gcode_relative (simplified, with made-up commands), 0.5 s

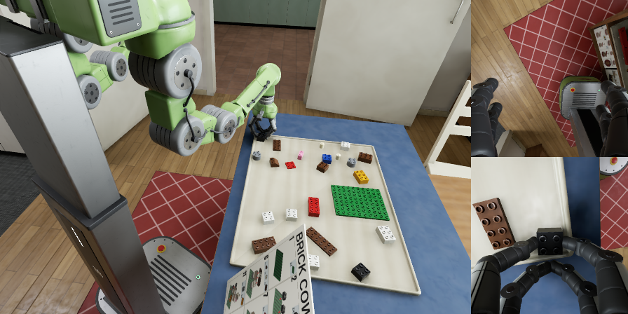R 551 -179 888, 0 0 -100, -30 95 0, 25, tips 18 -19 146, 18 21 146, -18 5 146, -18 -3 144. L 490 360 996, 0 0 -100, 0 -100 0, 126, tips 18 74 147, 18 -74 147, -18 -74 147, -18 74 147. Base. Camera -299 -654 1580, 62 44 -65, 59 -81 1

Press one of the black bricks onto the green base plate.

T1 G91 G1 X-10.1 Y-38.5 Z27.7 A0.0 B-0.1 C1.4 S9.6
T1 M100 (thumb) 0.0 -5.0 3.6
T1 M100 (index) 0.0 6.5 5.9
T1 M100 (middle) 0.0 5.1 6.9
T1 M100 (ring) 0.0 -5.5 7.3
